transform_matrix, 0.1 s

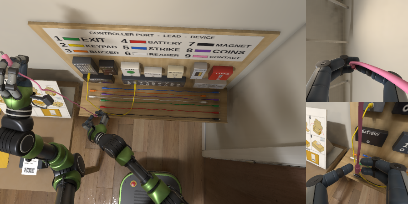R 562 278 181, 82 32 -48, 42 -90 11, 15, tips 0 -16 129, 12 16 130, -12 15 130. L 581 297 805, 52 -24 82, 85 7 -52, 0, tips 0 6 126, 12 -4 128, -12 -13 131. Base. Camera 394 -37 1268, 22 3 -98, 5 -100 -2
right matrix: 0.396 0.417 0.818 0.562 0.288 -0.903 0.320 0.278 0.872 0.109 -0.477 0.181; gripper: 0.015; thumb: 0.000 -0.016 0.129; index: 0.012 0.016 0.130; middle: -0.012 0.015 0.130
left matrix: -0.068 0.854 0.517 0.581 -0.967 0.071 -0.245 0.297 -0.246 -0.516 0.821 0.805; gripper: 0.000; thumb: 0.000 0.006 0.126; index: 0.012 -0.004 0.128; middle: -0.012 -0.013 0.131
base: 0.000 0.000 0.000

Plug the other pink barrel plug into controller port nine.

right gripper: 0.006; thumb: 0.000 -0.011 0.129; index: 0.012 0.011 0.130; middle: -0.012 0.010 0.130
left matrix: -0.069 0.853 0.517 0.581 -0.967 0.071 -0.245 0.297 -0.245 -0.517 0.820 0.805; thumb: 0.000 -0.004 0.119; index: 0.012 0.000 0.124; middle: -0.012 0.001 0.123
